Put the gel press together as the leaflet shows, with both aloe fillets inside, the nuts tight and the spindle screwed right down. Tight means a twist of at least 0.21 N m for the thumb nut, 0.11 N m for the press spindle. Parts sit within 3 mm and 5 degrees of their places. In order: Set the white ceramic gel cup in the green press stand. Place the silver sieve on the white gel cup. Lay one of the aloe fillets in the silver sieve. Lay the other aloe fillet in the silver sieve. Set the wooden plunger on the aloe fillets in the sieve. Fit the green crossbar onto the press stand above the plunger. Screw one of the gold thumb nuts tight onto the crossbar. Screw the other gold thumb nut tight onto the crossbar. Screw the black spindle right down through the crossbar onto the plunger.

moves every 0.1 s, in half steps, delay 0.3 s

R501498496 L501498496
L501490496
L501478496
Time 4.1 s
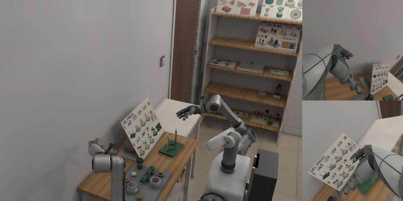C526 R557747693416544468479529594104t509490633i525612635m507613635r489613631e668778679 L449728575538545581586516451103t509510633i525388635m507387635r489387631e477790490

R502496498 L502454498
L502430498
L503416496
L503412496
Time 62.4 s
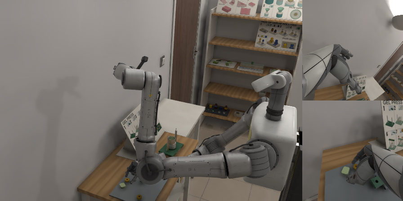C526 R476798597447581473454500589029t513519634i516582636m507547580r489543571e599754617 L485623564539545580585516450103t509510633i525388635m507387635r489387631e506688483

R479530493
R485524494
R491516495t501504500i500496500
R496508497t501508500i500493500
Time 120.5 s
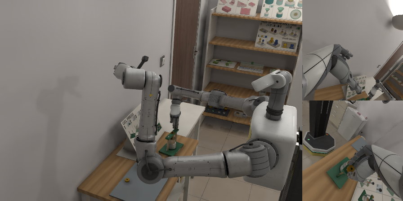C526 R551774708500600499480499402020t515532634i526568635m506568635r488546561e609705671 L485623565539545580585516450103t509510633i525388635m507387635r489387631e507688483

R505496493t498508498i499496499m500496499
R506496489t499509498
R508498489t498509498
R508502489t498508498r500499501
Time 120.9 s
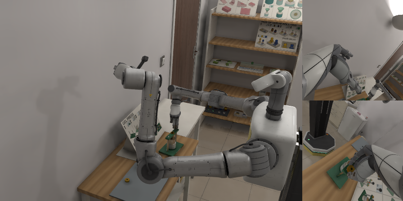C526 R551775708500600500480500402021t515531634i526568635m506568635r488547560e609705671 L485623565539545580585516450103t509510633i525388635m507387635r489387631e507688483

R505504491t498507498i500497499
R503504492t498506498r501499502
R501500494t498506499m500497499
Rt498508498
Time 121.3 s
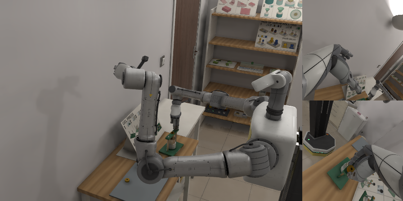C526 R552775707500600500480500402021t515531634i525568635m506568636r488546561e612706672 L485623565539545580585516450103t509510633i525388635m507387635r489387631e507688483

R503498494t499511497i499495499m500496498
Rt499511497r500500499
Rt498510497i499496499
R503500494502524500500t498510498r499501499
R503500496502568500500t498511498i499495499m500495499e603522528
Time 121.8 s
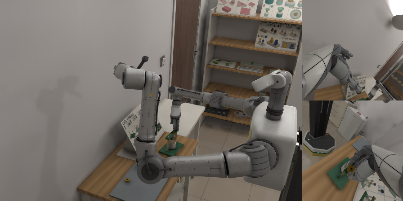C526 R552776707500600500480500402021t515531634i526568635m506568635r489546562e612707672 L485623565539545580585516450103t509510633i525388635m507387635r489387631e506688483

R505498497502602500500t499513497r500501499
R506498497500614502500t499513496m500495498
R505498497499614504500t498510497m500496498
R503500496499608504500t498507498i499496499
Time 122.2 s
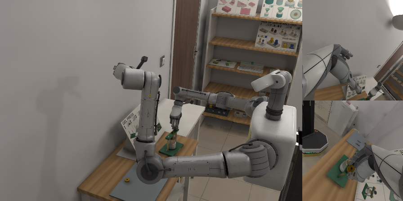C526 R552776707501600501451502413021t515531634i526568635m507568635r489547561e623709675 L485623565539545580585515450103t509510633i525388635m507387635r489387631e506688483

R503500494499602504500t498505499i499497499m500497499r500499501
R501500492499598504500t498506499i499496499m500496499r500499502e562550476
R501500494501600504500t498508498e536590459
R503500496502608502500t498509498
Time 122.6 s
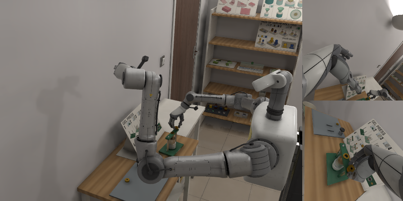C526 R552776707502600500403502475021t515532634i526569636m507569635r489547560e651711679 L485623565539545580585516450103t509510633i525388635m507387635r489387631e507688483

R503500496502612500500t498508498
R501500496502614500500t498506499
R501500496504616501500t498505499m500496499
R501500496504616499500t498505499i499497499r500499501
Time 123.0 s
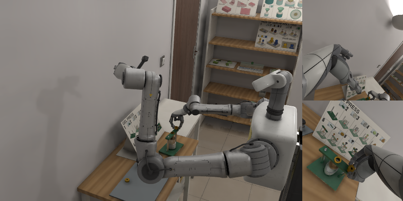C526 R552776706501600499412501547021t515532634i526569636m507569635r489546562e660724672 L485623565539545580585516450103t509510633i525388635m507387635r489387631e507688483

R501500496503616496500t498504499m500497499r500499502
R501500496501616496500t499504499i500498499m500498499
R501498494503612496500t499503499i500499499r500500502
R501496494503574496500t500502500i500499500m500499500r500500499
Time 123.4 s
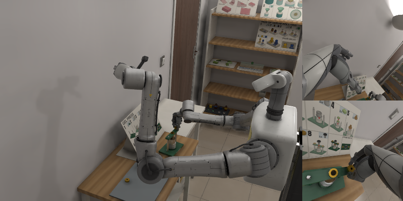C526 R552776706499600499475501597022t515531634i526569636m507569636r489545563e648740662 L485623565539545580585516450103t509510633i525388635m507387635r489387631e507688483

R501492494503524496500t500501500i499500500m500500501
R505490497500464498500t500499500i499500500m499500500e534492519
R504492499500416500500i499500500m500500499e588488538
R504496499500390500500t500498500i500501500m500500499e611478546
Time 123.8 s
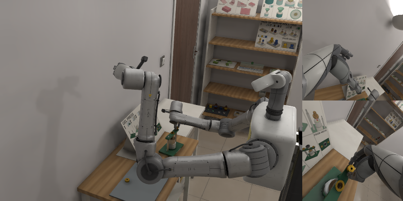C526 R552776706499600500537501593023t515531635i526570636m507570636r489545564e626745653 L485623565539545580585515450103t509510633i525388635m507387635r489387631e506688483

R502496498500384500500t499497500i500502500m501503500
R500496498500384502500t499495500i500506500m500506500r500500502
R500496498497384504500t499497500m500505500r500499505
R502496498497384504500i500503500m500502500r500499506e568420552
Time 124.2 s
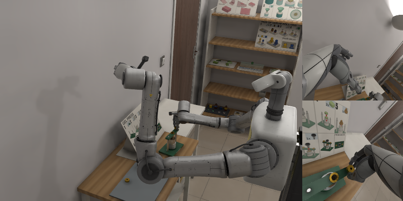C526 R552775706501600500478500598026t515529634i525571636m507571636r489545563e640742659 L486623564539545580585516450103t509510633i525388635m507387635r489387631e506688483

R502494498497386504500i500500499r500499505
R504494499497392504500r500499504
R502494500497398504500i500499500
R502492502497400504500
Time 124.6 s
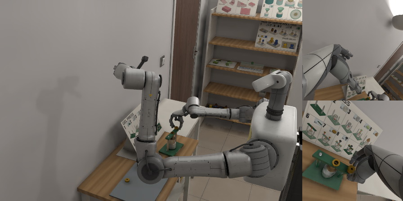C526 R552776706502600501413502549034t514526635i525576636m507576636r489544568e658730669 L485623565539545580585516450103t509510633i525388635m507387635r489387631e506688483

R500492500498398502500
R498492498498394502500
R497494495496390501500
R497494494496386499500
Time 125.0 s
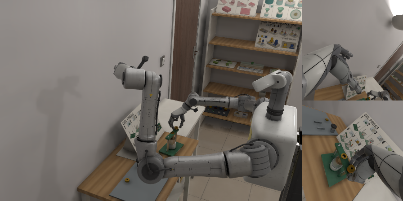C526 R553776707501600501403501476033t514526635i525575636m507575636r489543571e656714677 L485623565539545580585516450103t509510633i525388635m507387635r489387631e506688483

R499494494498384498500e318462473
R499492492498404498500
R499488492500450498500
R503492492500484498500
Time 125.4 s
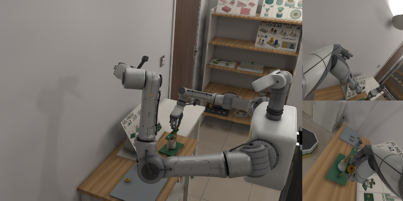C526 R552776707499600500449500414033t514526635i525575636m507575636r489543571e633712677 L485623565539545580585516450103t509510633i525388635m507387635r489387631e506688483

hold
hold
hold
hold
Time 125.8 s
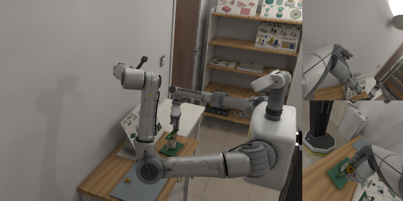C526 R552775706499600500480500402033t514526635i525575636m507575636r489543571e614707673 L485623564539545580585516450103t509510633i525388635m507387635r489387631e506688483

hold
R501494490
R502494488
hold
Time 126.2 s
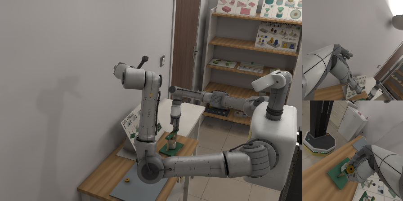C526 R552776707500600500480500402033t514526635i525575636m507575636r489543571e613706673 L485623565539545580585515450103t509510633i525388635m507387635r489387631e507688483

hold
hold
R501496494
Rt501503500i500498500m500497500
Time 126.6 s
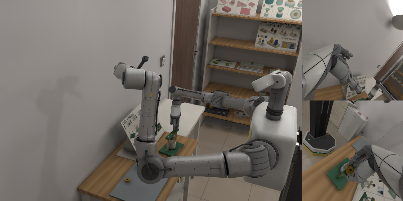C526 R552775706500600500480500402034t514525635i525575636m507575636r489543571e614707673 L485623565539545580585516450103t509510633i525388635m507387635r489387631e506688483

R505498497t500502500i500494500m500494500
R504502501
Rt501506499i500498499m500498499
R503498496500510500500t502520495i499493498m499493497r500501498
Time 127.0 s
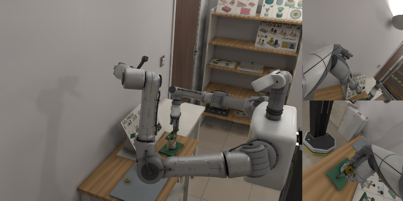C526 R552775706500600500480500402032t514526635i525574636m507574636r489543571e614707673 L485623565539545580585516450103t509510633i525388635m507387635r489387631e506688483

R503498496502548500500t503531490i498487496m499487495r500500497
R505498497502588500500t504534487i498485495m499485494r500500497e631524530
R507496495500610500500t503531488m500489495r500500497
R507496495500616502500t503527490m500491496r500500497
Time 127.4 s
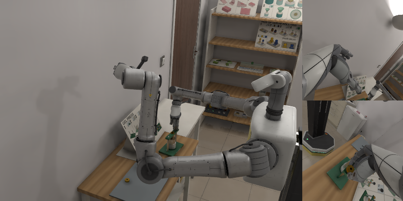C526 R551776707500600500474500403021t515531634i525569635m507567634r489544570e614707673 L485623565539545580585515450103t509510633i525388635m507387635r489387631e506688483

R505496495500610502500t502523492i499489497m500492497r500500497
R503496492499604504500t501518495i499491498m500494498r500500497
R501498490501600504500t501514496i499493498m500496498r500501497e574524488
R501498490501598504500t500511497i498494498m500497499r500501497e549572468
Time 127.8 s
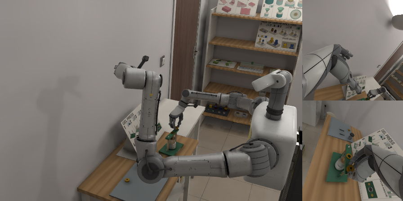C526 R552776707502600501414502450019t516533634i525569635m507567634r489543566e642710678 L486623565539545580585516450103t509510633i525388635m507387635r489387631e507688483

R501498490501602504500t500507498i499496499m500498499r500501497e522598455
R501498492502610502500t500506498i499497499m500499499r500501498
R499498492502614502500t500508498i499495499m500497499r500501499
R499498494502616500500t500510497i499493498m500495498r500502499
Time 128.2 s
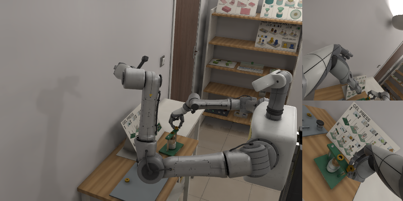C526 R552776707501600500402501519020t516532634i526569635m506568635r489544563e659716676 L485623565539545580585516450103t509510633i525388635m507387635r489387631e506688483

R499498494502616500500t501515496i499491498m500493498
R499498494502616498500t501517495i498490497m500492497
R499498496503616496500t501517495i498490497m500493498
R497498495503616496500t501516495i498491497m500494498e365522455
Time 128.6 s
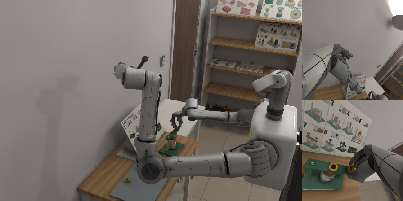C526 R552776706500600499447501585021t516532634i526570635m506568634r489546561e655734666 L485623565539545580585516450103t509510633i525388635m507387635r489387631e507688483

R497496494503594496500t500509498i499495499m500497499
R499492494503550496500t500501500i501500500m500500499
R501490496502494498500t500499500i500501500m500501500
R500490498500436500500
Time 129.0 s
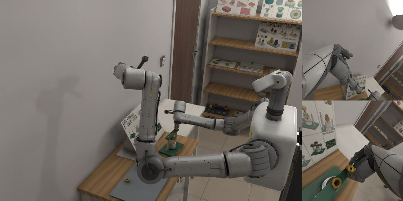C526 R552776706499600499526501596020t516532634i525569635m507567635r489547560e632744656 L485623564539545580585516450103t509510633i525388635m507387635r489387631e506688483

R502492498500400500500t500499500i500501500m500500499e601480542
R502494498500388500500t500499500i500501500m500500499e612466548
R502498498500384502500t499496500i500504500m500503499
R500498498498384502500m500504500
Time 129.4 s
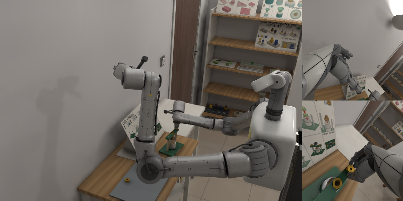C526 R552775706500600500510500600024t515531634i526571635m506570635r489547560e631744656 L485623565539545580585516450103t509510633i525388635m507387635r489387631e506688483

R502496498498384502500
R502496498497386504500r500499502
R502494498497390504500m500501501r500498505
R504494499497394504500m500501501r500499506
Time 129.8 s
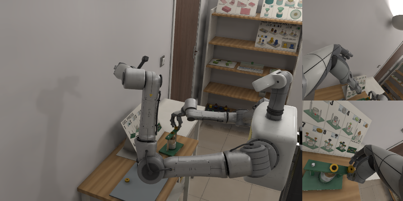C526 R552775706502600500432501574030t515527634i526574635m506573634r489547560e653735666 L485623565539545580585516450103t509510633i525388635m507387635r489387631e507688483

R502494500497398504500r500499506e467426536
R502494502498400502500r500499505
R500492500498398502500r500498505
R499494496496392501500r500499503
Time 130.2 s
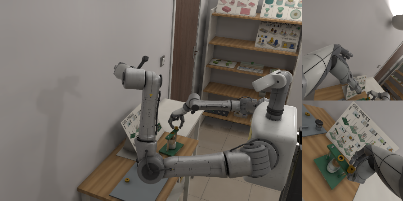C526 R552776706502600501400502504032t515527634i526575635m506575635r489545566e660718675 L485623565539545580585516450103t509510633i525388635m507387635r489387631e506688483

R499494496496386499500m500501500
R499494494498384498500
R499494492498388498500e319460465
R499492490498426498500
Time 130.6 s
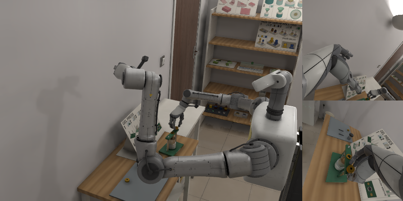C526 R552776707500600501425501434032t515527634i526575635m506575635r489543571e645712678 L485623565539545580585516450103t509510633i525388635m507387635r489387631e506688483

R501488492
R507494495501494496500
hold
R503496494
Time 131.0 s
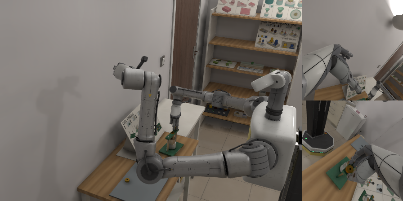C526 R551775706499600500479500402033t515527634i526575635m506576635r489543571e616706674 L484624565539545580585515450103t509510633i525388635m507387635r489387631e507688483

Rt500501500i500499500m500499500
R501500494t501505500i500495500m500495500
R503504494
R505504495t501504500i500495500m500495500
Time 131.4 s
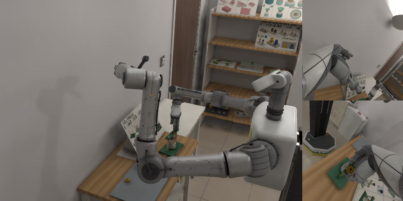C526 R552775706500600500480500402033t515527634i526575635m506576635r489543571e613706673 L486623565539545580585516450103t509510633i525388635m507387635r489387631e506688483

R505500495500506500500t500503499i500499499m500499499
R503500494500544500500t501515496i499495498m500495497r500500498
R503498496502586500500t503527490i498489496m500490495r500500497
R506496497502610502500t504535486i498485495m500486494r500500497
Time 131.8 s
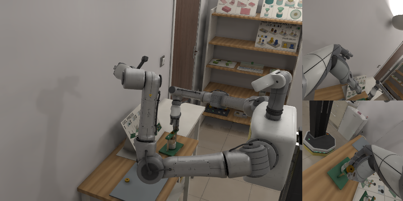C526 R552776707500600500479500402024t515529634i526570635m506570635r489543571e613706673 L485623565539545580585516450103t509510633i525388635m507387635r489387631e506688483

R507494495499614504500t504535485i498483494r500500497e647508518
R505494495499610504500t504535485i497481493m499486494r500500497
R503496492500602502500t503532487i497482494m499486495r500500497
R501496490502596502500t502528489i497484495m499488495r500500497e572516492
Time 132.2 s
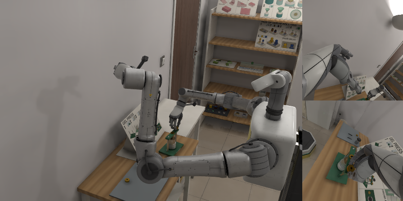C526 R552777707502600501427502432019t516533633i526569634m507568633r489544568e635710678 L486623565539545580585516450103t509510633i525388635m507387635r489387631e506688483

R499496490501596504500t502524491i498487496m500490496r500501497e552566471
R499496492501600504500t501519493i498490497m500493497r500501497e530594458
R501496492501608504500t500515495i498492498m501495498r500501497e502598454
R499496492504614503500t500512497i498493499m501496499r500501498
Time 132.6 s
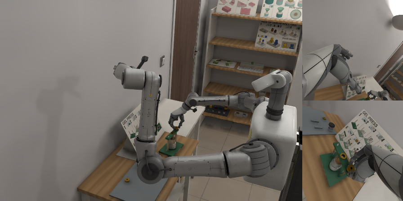C526 R552776707503600500400503498019t516534633i526569635m506567634r489544564e656710679 L485623565539545580585515450103t509510633i525388635m507387635r489387631e506688483

R497496494504616501500t500511497i498492498
R497498494502616500500t500511497r500502499
R499498496502616498500t500511497
R499498496502616498500t500511497
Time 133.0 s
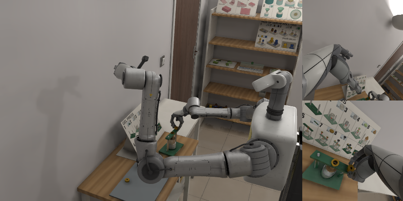C526 R552776706500600499428501570020t516533634i526570636m507569634r489545561e659728670 L485623565539545580585516450103t509510633i525388635m507387635r489387631e506688483

R499498496503616496500t500513496e369524454
R499496494503602496500t500509498i499495499m500497499
R499492494503558496500t500502500i500499500m500499500
R501488496502506498500t500499500i500501500m500501500
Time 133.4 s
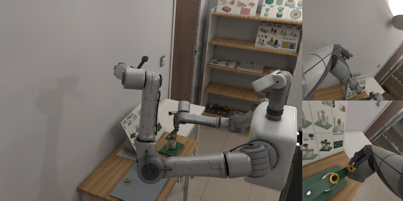C526 R552776706499600499504501600020t516532634i526569635m507568634r489547560e640742660 L485623565539545580585516450103t509510633i525388635m507387635r489387631e506688483

R502490498500448498500
R502492498500406500500i500501499m500500499e593482541
R502494498500388500500t500499500i500501500m500501500e612470548
R502496498500384502500t499496500i500504500m500504500
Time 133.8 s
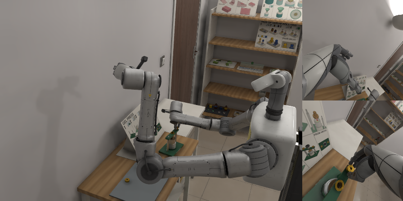C526 R552776706500600500531500595023t515531634i526571636m507570635r489547560e627743655 L485623565539545580585515450103t509510633i525388635m507387635r489387631e506688483

R500498498498384502500
R500496498498384502500
R502494498497384504500r500498504
R502494498497386504500m500501500r500499505
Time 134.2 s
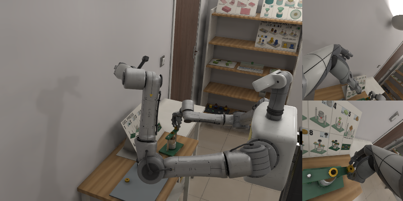C526 R552775706502600501453500589028t515529634i526573635m507572635r489547560e648738664 L486623564539545580585516450103t509510633i525388635m507387635r489387631e507688483

R504496501497394504500r500499506
R502494500497400504500r500499506e471424536
R502492500498400502500r500499505
R500490500498400502500r500498504
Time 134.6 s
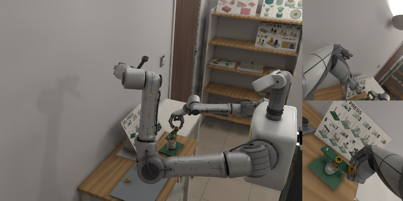C526 R552776706502600501403502526032t515527634i526575635m507574635r489545564e660722673 L485623565539545580585516450103t509510633i525388635m507387635r489387631e506688483

R498492498496396501500
R497494495496390499500
R497494494498386500500r500500501
R497496494498384500500e315466468
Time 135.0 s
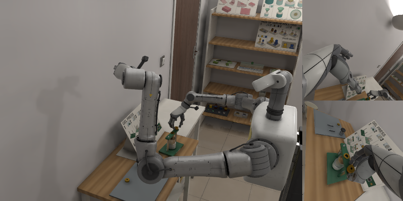C526 R553776707501600502411502455032t515527634i526575635m507575635r489544570e652711678 L485623565539545580585516450103t509510633i525388635m507387635r489387631e507688483

R499492492498412498500
R501488492498458498500
hold
hold
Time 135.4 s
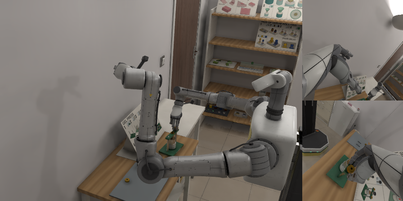C526 R552776707499600500470500405032t515527634i526575635m507575635r489543571e623709675 L485623565539545580585516450103t509510633i525388635m507387635r489387631e506688483

hold
hold
R499500494500500498500t500502500i500498500m500499500
R499504494502500498500t501504500i500495500m500496500
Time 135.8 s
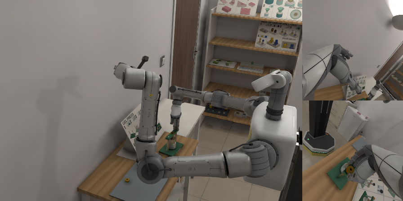C526 R552775706500600500479500402032t515527634i526575635m507575635r489543571e614706673 L486623565539545580585516450103t509510633i525388635m507387635r489387631e506688483

Rt501504500
R505500497500508500500t500501500i500495500m500496500
R505498497500548500500t500504499i499499500m500499500
R503498496502590500500t501517496i498493498m499494498r500500498
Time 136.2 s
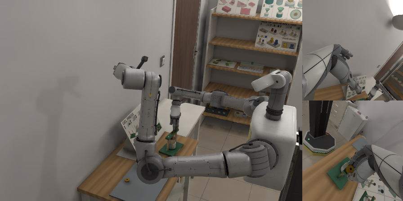C526 R551776706501600501479501402028t515528634i526572635m507573635r489543571e613706673 L485623565539545580585515450103t509510633i525388635m507387635r489387631e507688483

R506496497502610500500t503530489i498487495m499488495r500500497e651518529
R505494497501614504500t504535485i498483493m499485493r500500497
R503494494501608504500t503531487i498483494m500488495r500500497
R501494494501600504500t503529488i497482494m500487495r500500497
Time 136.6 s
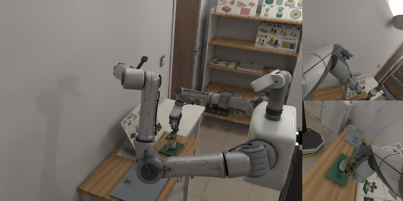C526 R552777707502600501441503420021t515531634i525569635m506568634r489543571e627709676 L485623565539545580585515450103t509510633i525388635m507387635r489387631e506688483

R499496492501596504500t502527490i497483495m500488496r500500497e570516492
R499496490501598504500t502524491i497485495m500490496r500500497e551572469
R499494492501602506500t501519494i498489497m500493497r500501497e526616447
R499496494501608504500t500515496i498492498m500495498r500501497e496620441
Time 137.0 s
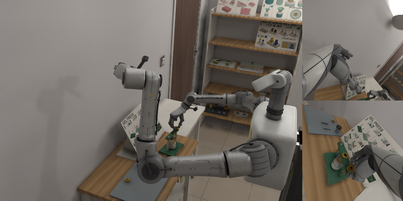C526 R552777707503600501402503483019t516534633i526569635m506567634r489543567e653708679 L485623565539545580585516450103t509510633i525388635m507387635r489387631e507688483

R499496494504614503500t500511498i499494499m500497499r500501497
R497496494504616501500t500508498i499495499m500498499
R497496494504616499500t499507498m500499499r500501498
R499498496504616499500t499505499i499496499r500502499
